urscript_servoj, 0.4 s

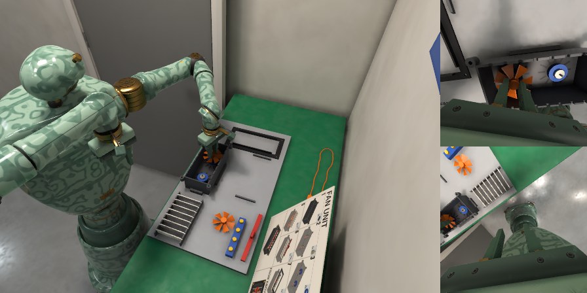R joints 132 9 -86 108 -91 107 -111, 312 30 293, 0 1 -100, -4 -100 -1, 40. L joints 100 91 -100 131 -127 100 8, 335 391 72, 0 0 -100, -2 -100 0, 20. Torso joints 293. Camera 887 -198 918, -46 53 -71, 76 65 -1
servoj([2.2993, 0.1517, -1.4929, 1.8898, -1.5831, 1.8617, -1.9369]) # right
rq_move(163) # right
servoj([1.7425, 1.5889, -1.7426, 2.2916, -2.2164, 1.7514, 0.1469]) # left
rq_move(208) # left
set_torso([0.293])

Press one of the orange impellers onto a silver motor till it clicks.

servoj([1.7292, 1.5878, -1.7515, 2.2899, -2.2207, 1.7282, 0.1591]) # left
rq_move(255) # left
